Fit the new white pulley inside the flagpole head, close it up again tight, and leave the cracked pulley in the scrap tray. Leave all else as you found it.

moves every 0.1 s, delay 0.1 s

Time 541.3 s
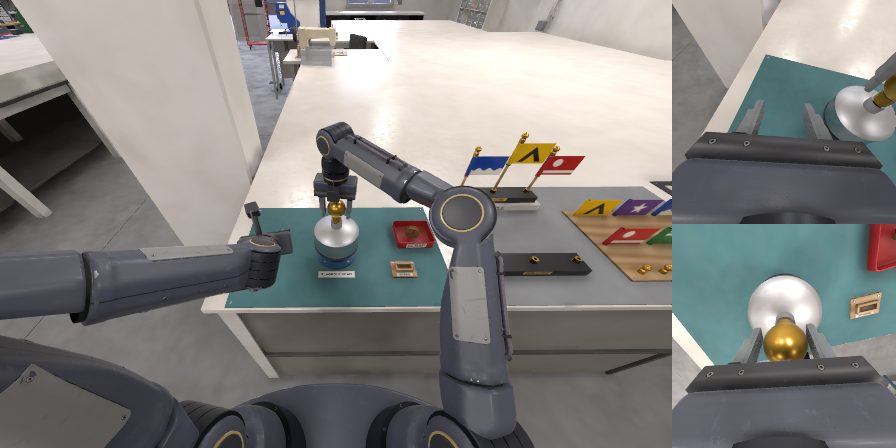C545 R499623379500600500600500490063e552571322 L456620357482557580598500521056e423539265 E500545

R500499499
R500500499500500500460
R500500498500501500460
R501499499500501500460
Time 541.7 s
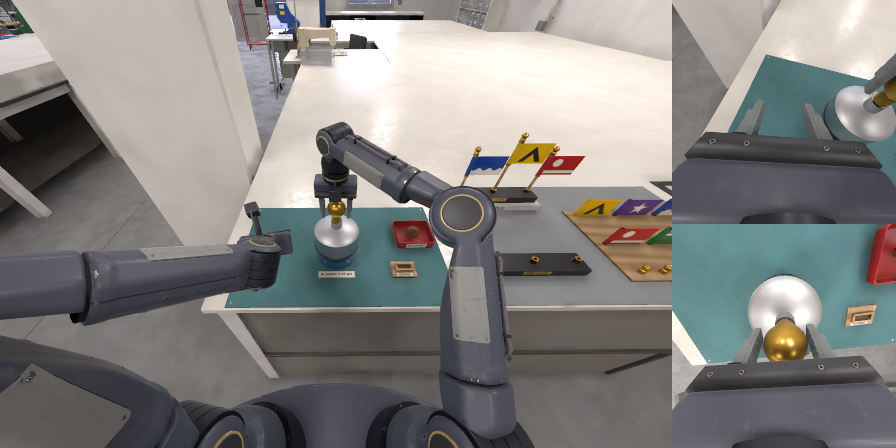C545 R499623379500600500600500495057e552572322 L456620357482557580598500521056e423539265 E500545

R501499499500500501460
R499499499500500501490
R499499499500500501490
R499499499501500501490
hold
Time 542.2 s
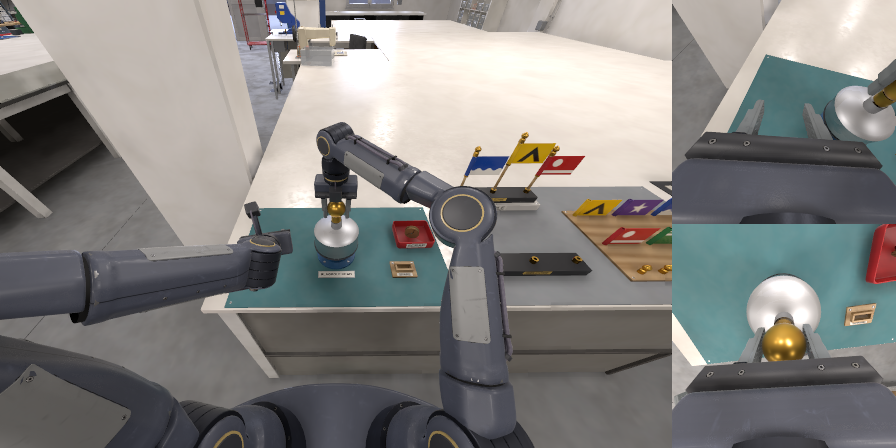C545 R500623379501600500600499495053e552571322 L456620357482557580598500521056e423539265 E500545

hold
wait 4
R499499499500523501500
R499499499500546501500
R499499499500558501500
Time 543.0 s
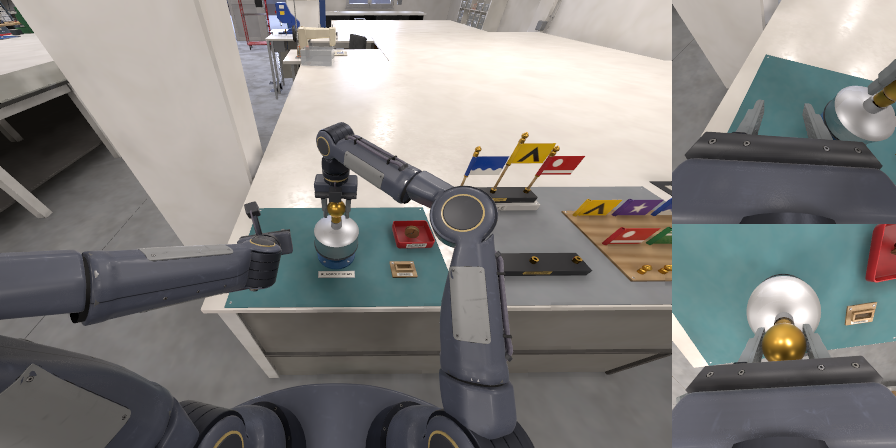C545 R500623379501600500599499485053e552571322 L456620357482557580598500521056e423539265 E500545

R499499499501560501500e497496498
R498499499501559500500
R498499499501560500500
R498499499501559500500
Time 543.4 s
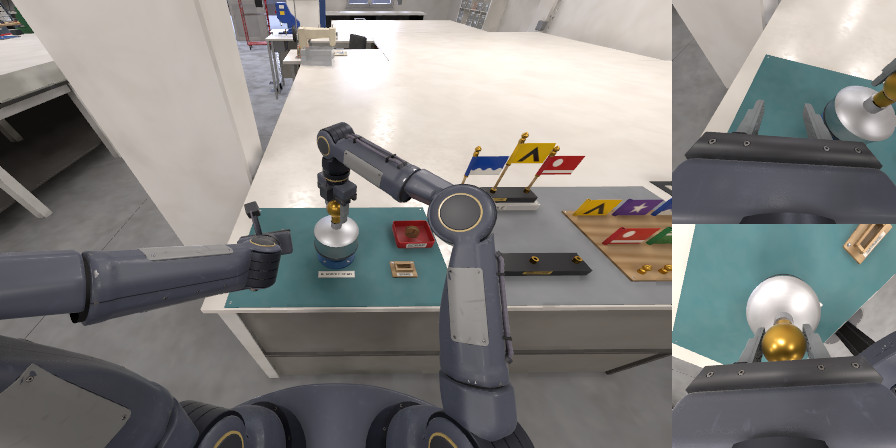C545 R500623379501600499556499417053e550569320 L456619358482557580598500521056e422539265 E500545

R498499500501559500500
R498499500501560500500
R498499500501560500500
R498499500501560500500
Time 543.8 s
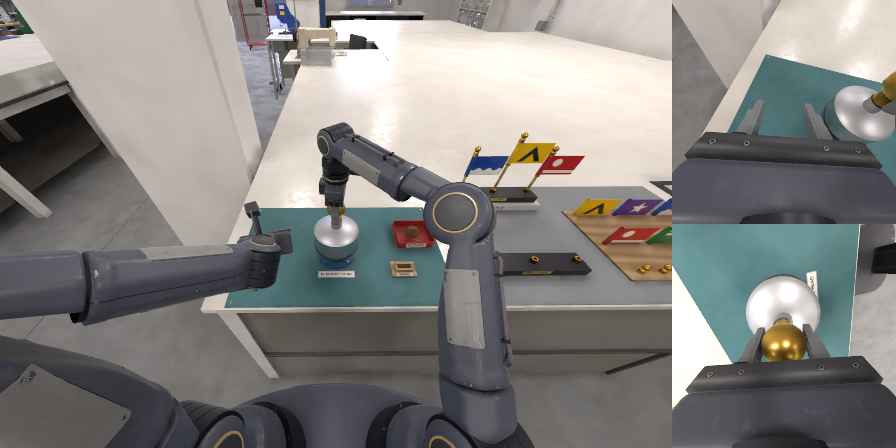C545 R500623379500600499477499403053e548566318 L456619358482557580598500521056e422539265 E500545

R498499501501560500500e494496497
R498499501501560499500
R499499501501560499500
R499499501501559499500
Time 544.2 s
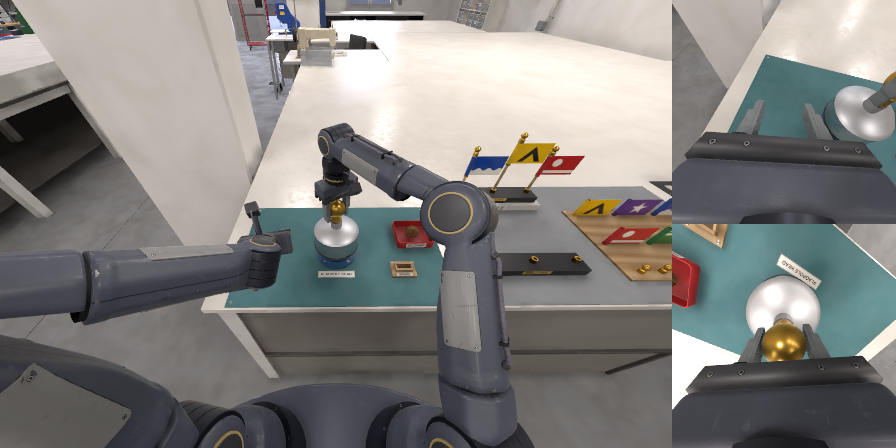C545 R499624379499600499412499453053e546564317 L456619358482557580598500521056e422539266 E500545

R499499501501559499500
R499499501501560499500
R500499501501560498500
R500499501500560499500e491499498
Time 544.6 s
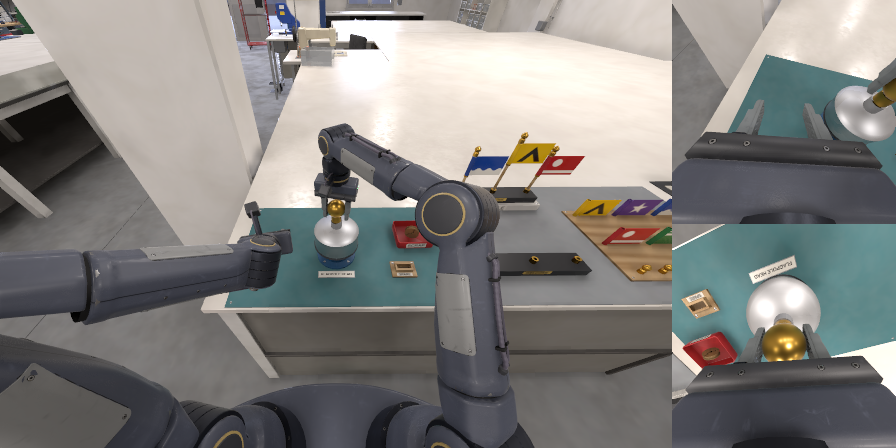C545 R499624379499600500405499533053e543561314 L456620358482557580598500521056e423539266 E500545

R500499501500560499500
R500499501499560499500
R500499500499560499500
R500499500499559499500
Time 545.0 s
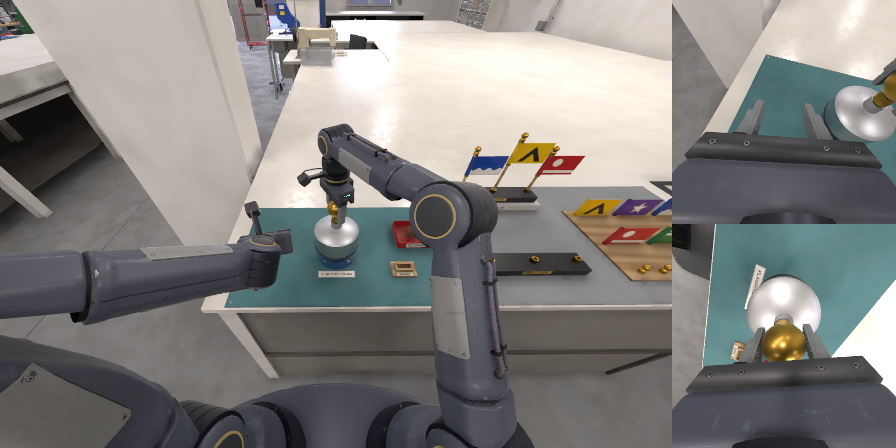C545 R499624380499600501471499596053e539559312 L456619358482557580598500521056e423539266 E500545

R501499500499555499510
R500499500499536500500
R500499499499515500500
hold
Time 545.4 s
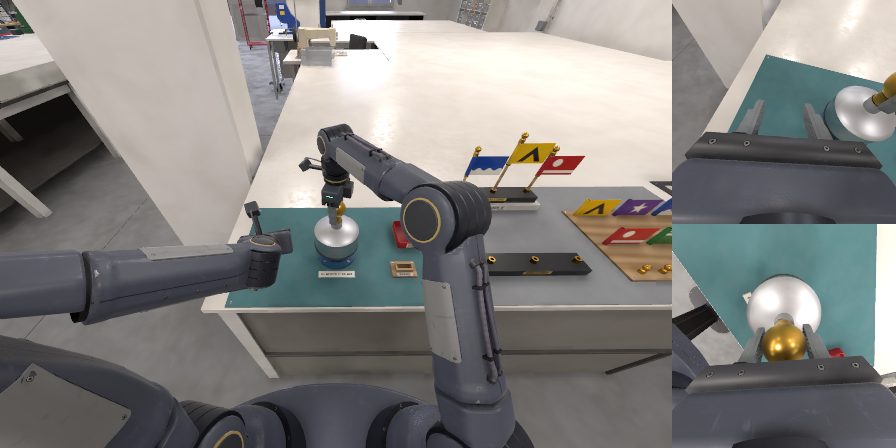C545 R499624380500600501531499595053e537559310 L456619358482557580598500521056e423539265 E500545

R501499499
hold
R501499498500496500500
R501499499500477500500
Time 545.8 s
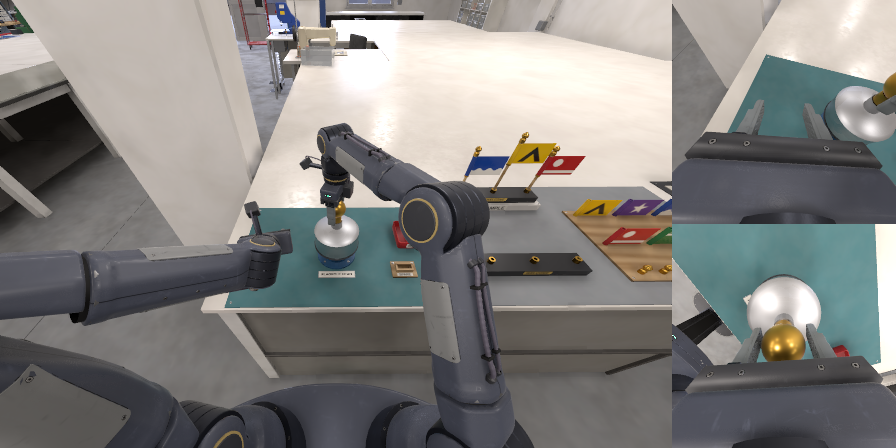C545 R499623379500600500534500594063e536559310 L456619358482557580598500521056e423539265 E500545

R501500499500455500500
R501500499500444500500
R500499498500441500500e511505507
R501499499500442500500
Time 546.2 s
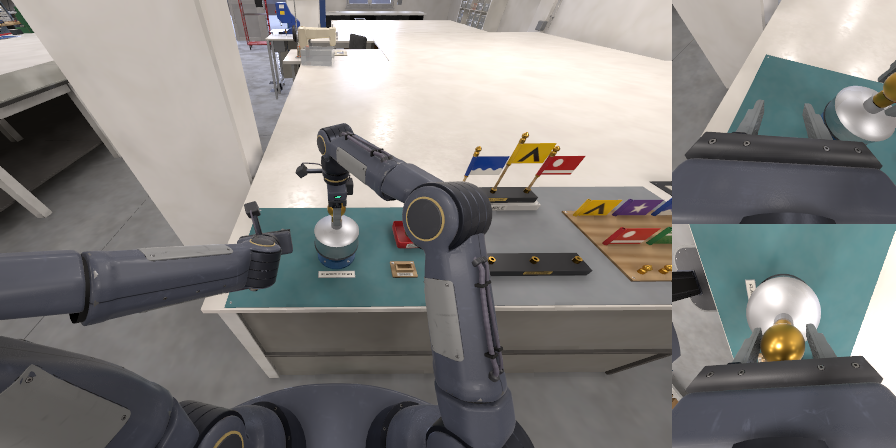C545 R499623379500600500472500596063e540560312 L456619357482557580598500521056e423539265 E500545

R501499499500442500500
R501500499500441500500
R500500498500441500500
R500500499500442500500
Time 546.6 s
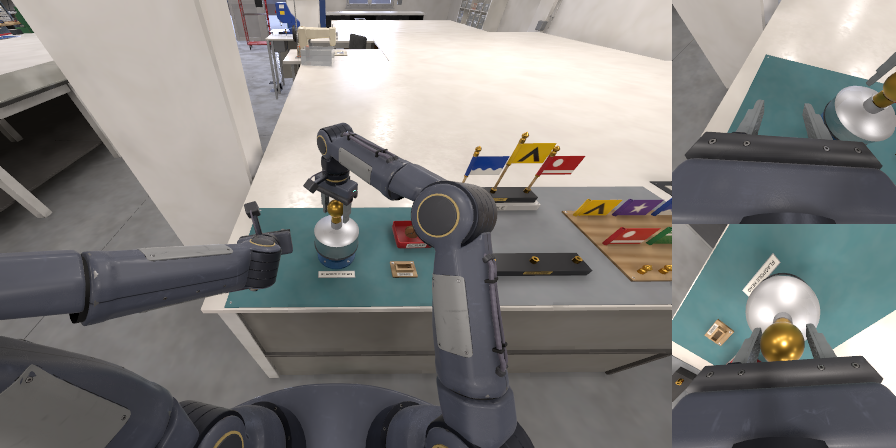C545 R499623379500600500415500553063e542561314 L456619357482557580598500521056e423539265 E500545

R500499499500440500500
R501499499500441500500
R501499499500442500500
R501499499500442500500
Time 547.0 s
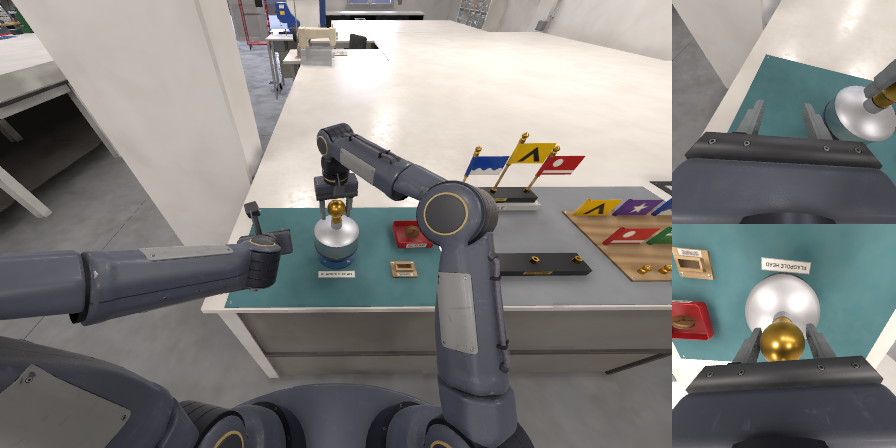C545 R499623379500600500407500463063e546563316 L456619357482557580598500521056e423539265 E500545

R500499499500441500500e507508507
R500499499500441500500
R501500499500443500500
R501500498500442500500
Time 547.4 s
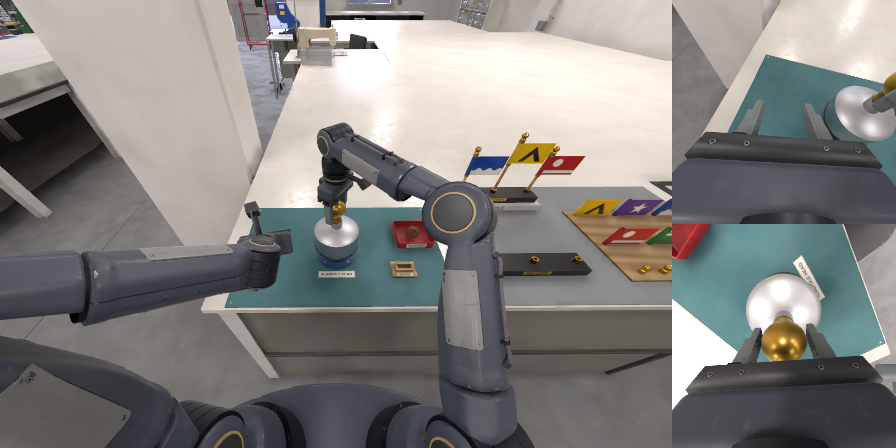C545 R499623379500600500456500410063e548566318 L456619357482557580598500521056e423539265 E500545

R500499498500442500500
R500499499500441500500
R501499499500442500500e505509506
R501499499500441500500
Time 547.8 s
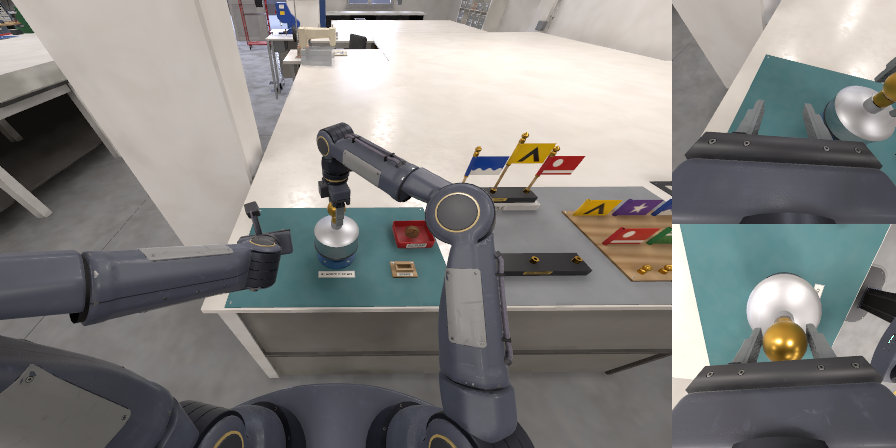C545 R499624379500600500545500411063e550569320 L456619357482557580598500521056e423539265 E500545

R501499499500440500500
R500500499501442500500
R500500499500446500500
R500499499500465500500
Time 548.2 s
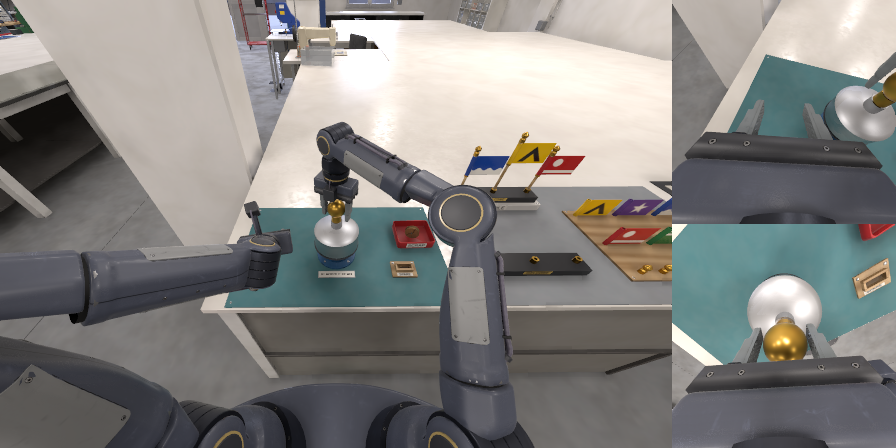C545 R499623379500600500594500465063e552570321 L456619357482557580598500521056e423539265 E500545

hold
hold
R501499499500500500460
R501499499500500500460
R501500499500500500460
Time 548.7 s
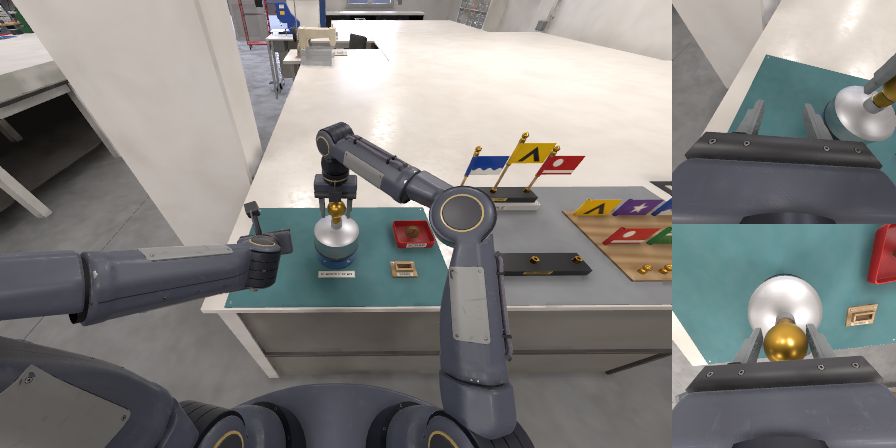C545 R499623380500600500600500495063e552571322 L456619357482557580598500521056e423539265 E500545

hold
R499499498500500501460
R499499498500500501490
R499499498500504501490
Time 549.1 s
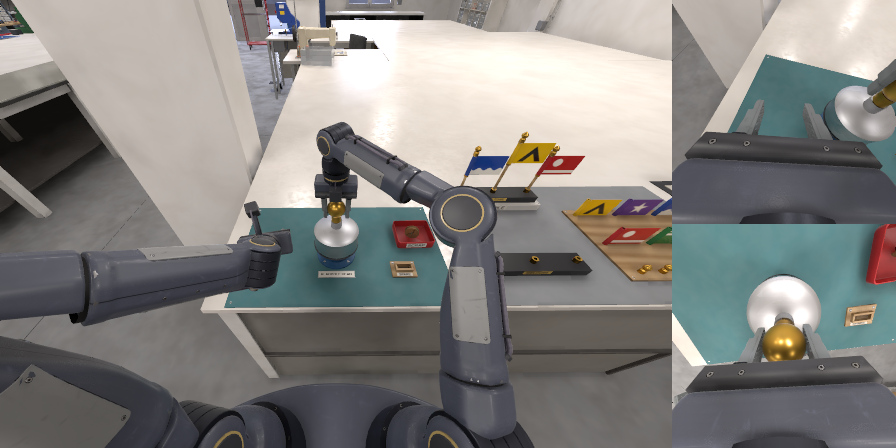C545 R500623379500600500600500495053e552571322 L456619357482557580598500521056e423539265 E500545

R499499498500523500490
R499499498501544500500e498498499
R499499498501556500500
R499499498500559500500
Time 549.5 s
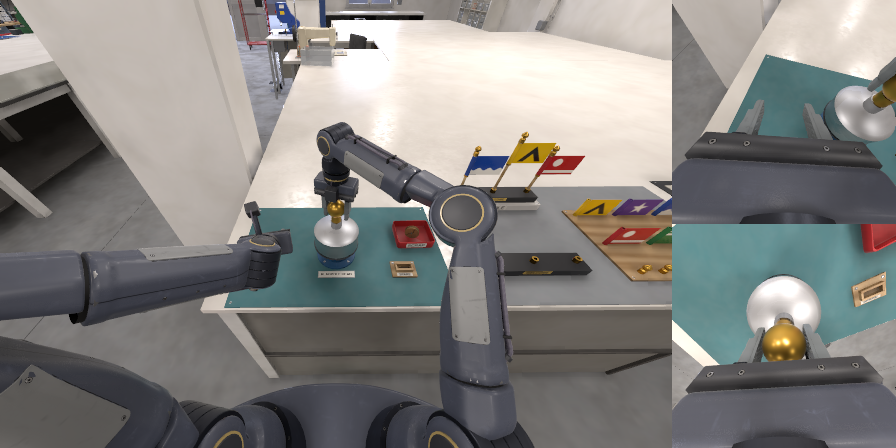C545 R500623379501600500590500456053e552571321 L456619357482557580598500521056e423539265 E500545

R498499499500559501500
R498499499501558500500
R498500499501560500500
R498500499501559500500
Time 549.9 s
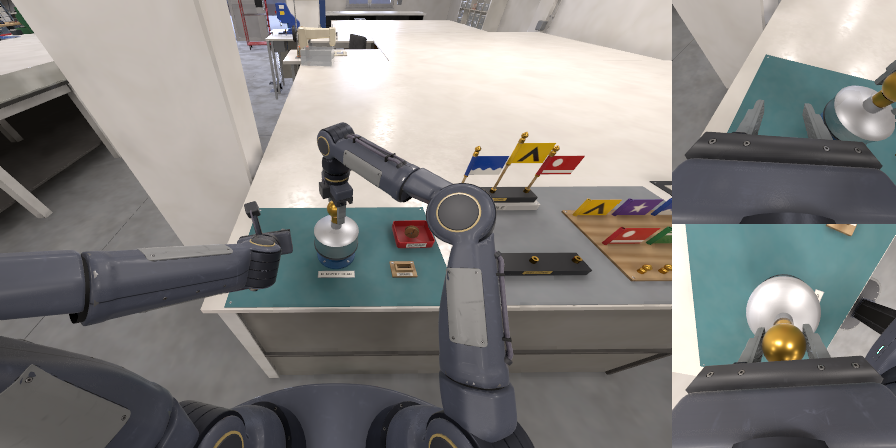C545 R500623379500600499517499401053e549567319 L456619358482557580598500521056e422539265 E500545

R497500500501559500500
R497500500501559500500e495497497
R497500501501559500500
R498500501501560500500
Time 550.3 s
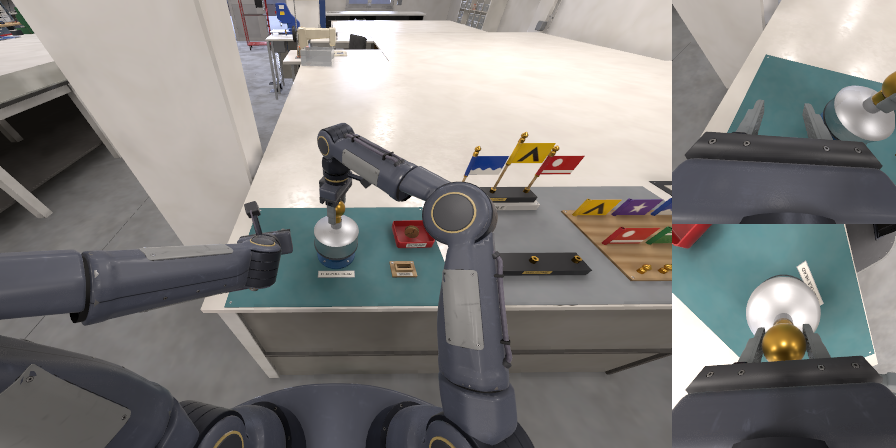C545 R500624379500600499439499421053e547565318 L456619358482557580598500521056e422539266 E500545

R498500501501559500500
R498500501501560499500
R498500502501559499500
R499500502501560499500
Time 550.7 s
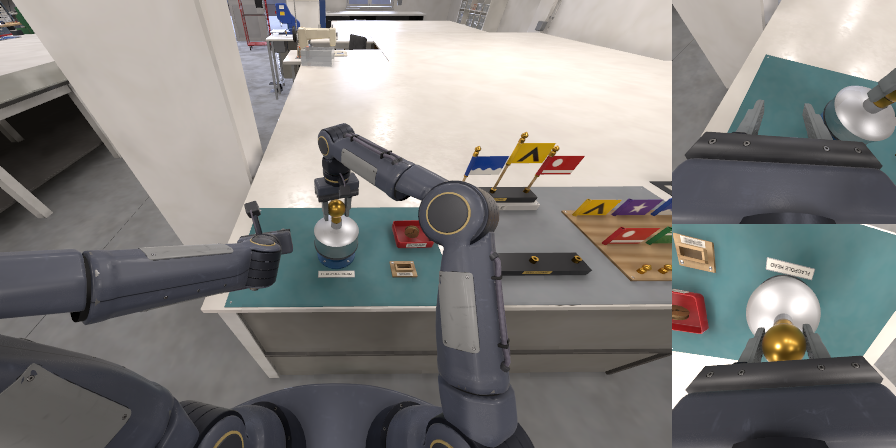C545 R499624379499600499402499481053e545563316 L456619358482557580598500521056e423539266 E500545

R499500502501560499500
R500500502500560499500
R500500502500560499500e491498498
R500500501500559499500
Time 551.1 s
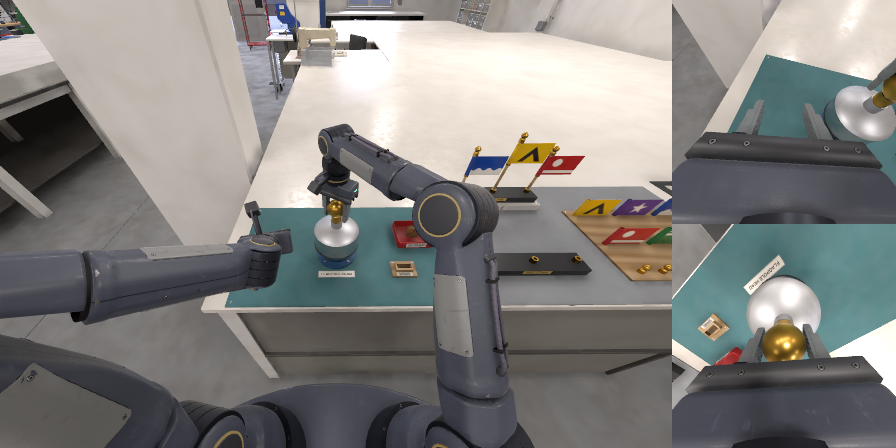C545 R499624379499600500420499560053e542561314 L456619358482557580598500521056e423539266 E500545

R501500501500560499500
R501500501500559499500
R501500501499551499500
R501499500499541499500
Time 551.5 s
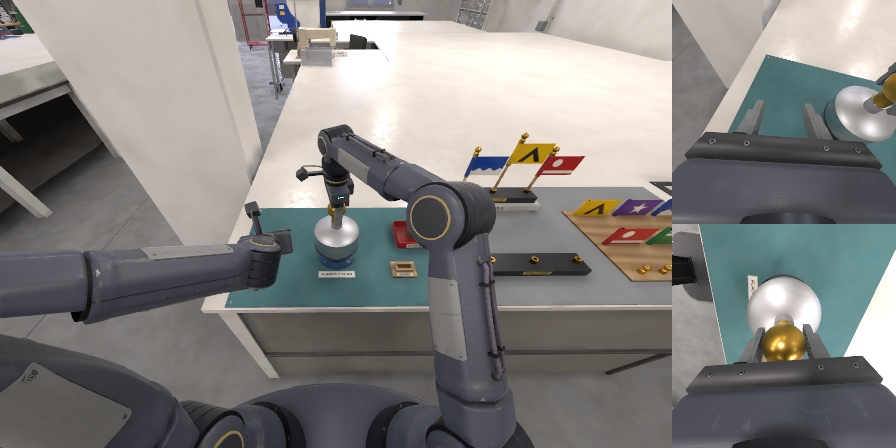C545 R499624379499600501489499599053e539559312 L456620358482557580598500521056e423539266 E500545

R501499500499533500500
R501499500499527500500
R501499499499522500500
R501499499500519500500
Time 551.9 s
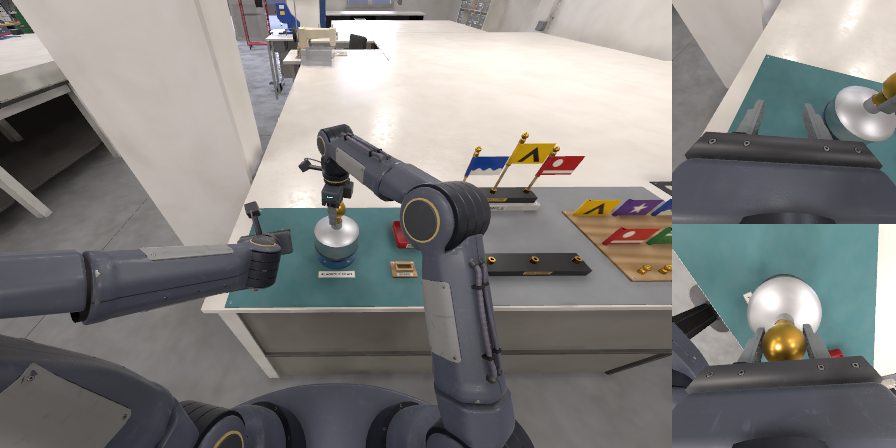C545 R499624379500600500530500596053e537559310 L456620358482557580598500521056e423539265 E500545

R501499500500514500500
hold
hold
hold
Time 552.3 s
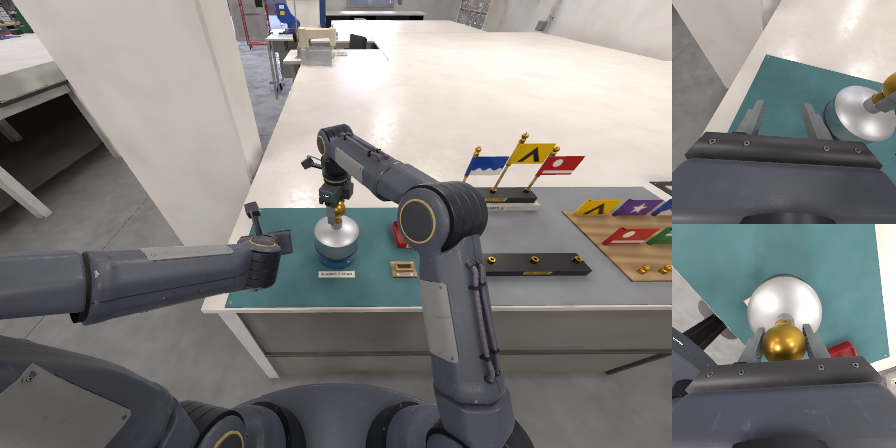C545 R499624379500600500541500591053e536559310 L456620358482557580598500521056e423539265 E500545

R501499499500503500522
hold
hold
hold
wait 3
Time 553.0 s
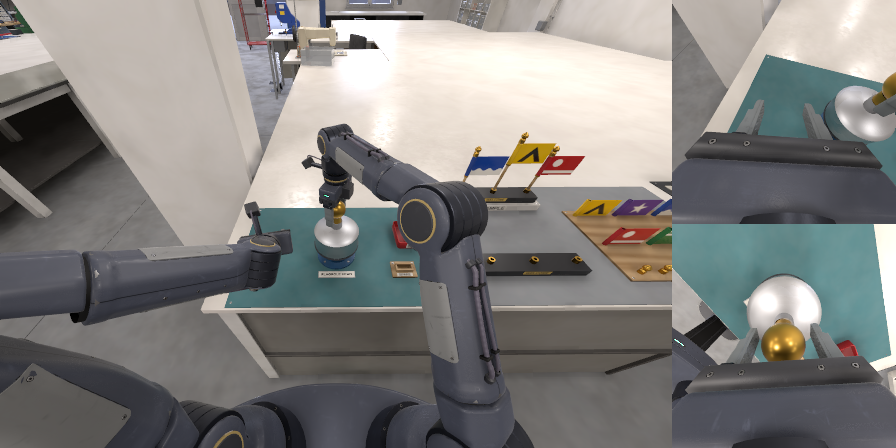C545 R499624379500600500543500590075e536559310 L456620358482557580598500521056e423539265 E500545

hold
R500492499
R500479499
R502465498
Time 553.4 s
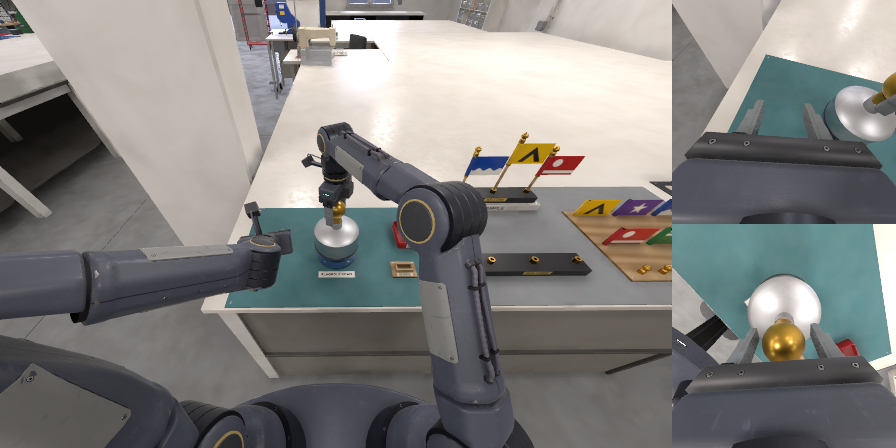C545 R499622379500600499543500590075e535559310 L456620357482557580598500521056e423539265 E500545

R506453495
R518456489500500500506e513489490
R534470480e529479480
R547484473500500500512
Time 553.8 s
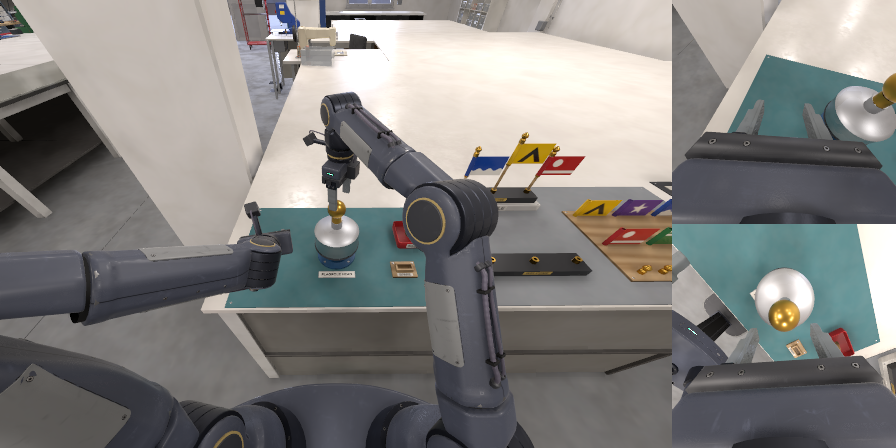C545 R504605377500600500543500590075e537556308 L456620357483557580598500521056e423539265 E500545

R551490470
R548492472500500500514
R538494477
R527496484
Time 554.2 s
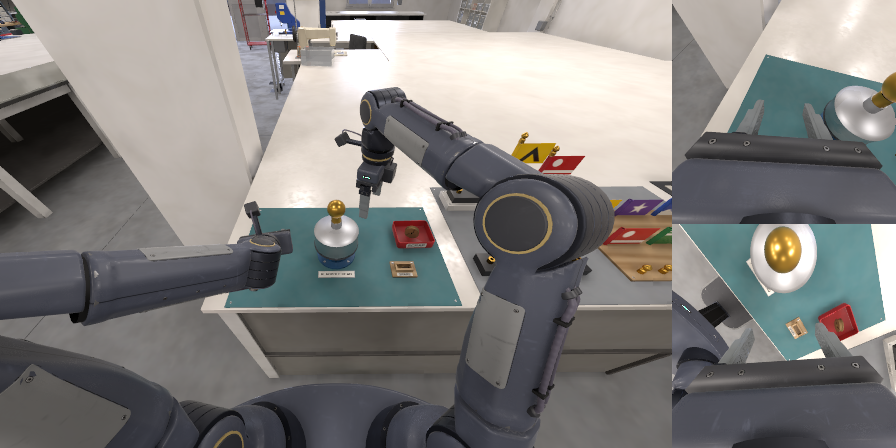C545 R525601365500600500543500590089e555544292 L456619358483557580598500521056e423539265 E500545

R517497489
R509498494
hold
hold
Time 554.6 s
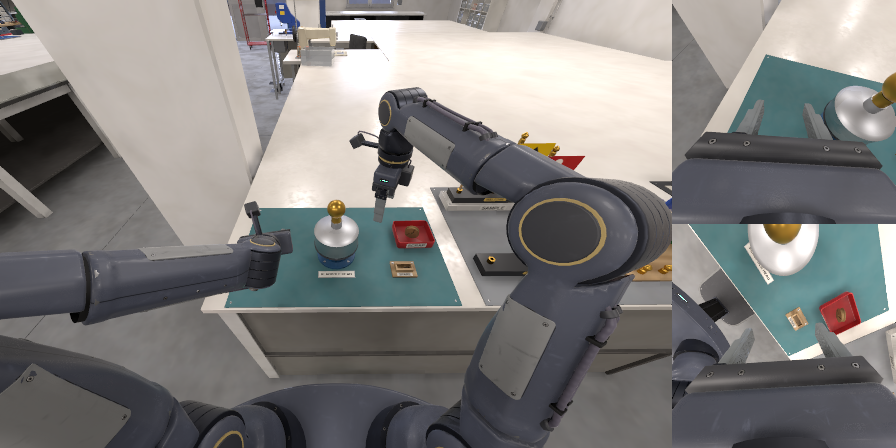C545 R529600362500600500543500590089e558543289 L456619358482557580598500521056e423539265 E500545

hold
hold
hold
hold
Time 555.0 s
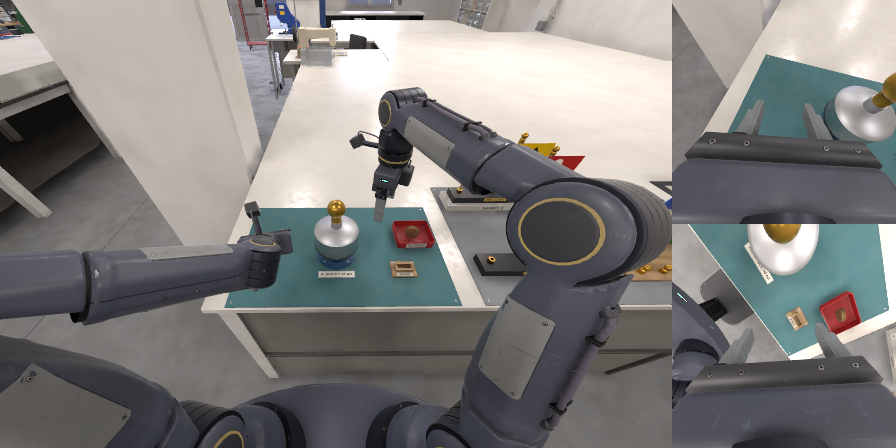C545 R529601362500600500543500590089e558543289 L456619358482557580598500521056e423539265 E500545

hold
hold
hold
hold
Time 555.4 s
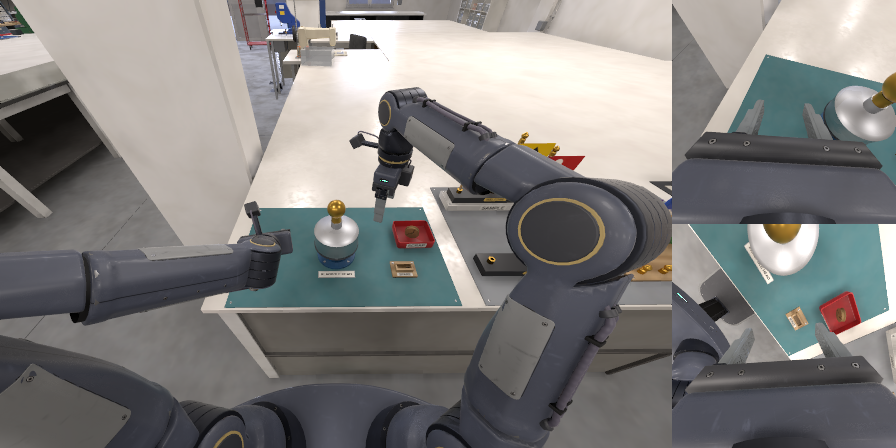C545 R529601362500600500543500590089e558543289 L456619358482557580598500521056e423539265 E500545

done
